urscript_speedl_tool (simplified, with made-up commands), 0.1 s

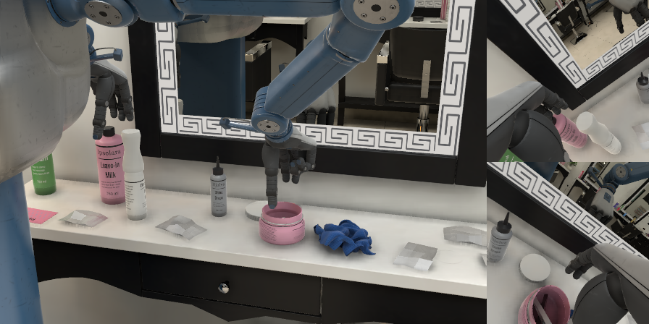R 89 612 1439, 3 100 5, 37 -6 93, 121, tips 21 -5 176, 34 138 178, 9 138 178, -14 57 94, -31 55 85. L -339 474 1549, 0 100 0, -27 0 -96, 136, tips 21 15 175, 30 -148 177, 6 -149 178, -18 -150 173, -40 -147 146. Camera 746, 0 35 94, 100 1 0

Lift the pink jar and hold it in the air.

right: speedl(in_tool([-0.002, 0.007, 0.005, 0.06, 0.01, -0.19]), a=5)
right: rq_move(28)
right: set_thumb([0.000, 0.000, 0.000])
right: set_index([0.000, 0.000, 0.000])
right: set_middle([0.000, 0.000, 0.000])
right: set_ring([0.000, 0.000, 0.000])
right: set_little([0.000, 0.000, 0.000])
left: speedl(in_tool([0.000, 0.000, 0.000, 0.00, 0.00, 0.00]), a=5)
left: rq_move(0)
left: set_thumb([0.000, 0.000, 0.000])
left: set_index([0.000, 0.000, 0.000])
left: set_middle([0.000, 0.000, 0.000])
left: set_ring([0.000, 0.000, 0.000])
left: set_little([0.000, 0.000, 0.000])
